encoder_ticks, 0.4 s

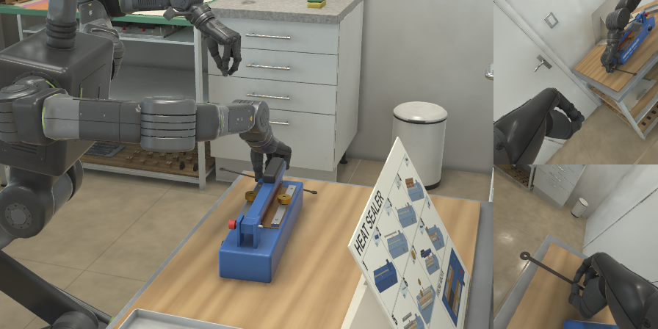R joints 106 18 -106 94 90 -39 6, 494 79 37, 0 0 -100, 33 95 0, 0, tips 18 38 107, 19 55 108, 6 44 67, -10 40 60, -21 40 54. L joints 78 118 -51 132 116 -51 -8, 344 373 215, 15 -7 -99, -89 41 -17, 0, tips 13 -42 123, 23 -47 125, 6 -53 125, -10 -42 60, -22 -41 55. Torso joints 173. Base. Camera 736 -1505 753, -16 91 -39, 98 17 -1
3251,2247,842,3116,3077,1609,2120,0,18,38,107,19,55,108,6,44,67,-10,40,60,-21,40,54,2938,3387,1464,3548,3366,1473,1960,0,13,-42,123,23,-47,125,6,-53,125,-10,-42,60,-22,-41,55,173,0,0,2048

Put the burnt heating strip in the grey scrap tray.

3260,2251,853,3118,3093,1596,2114,0,18,41,105,19,52,106,6,44,67,-11,42,59,-21,40,53,2938,3387,1464,3549,3366,1473,1960,0,15,-46,122,24,-50,125,6,-52,124,-10,-41,59,-21,-41,54,173,0,0,2048
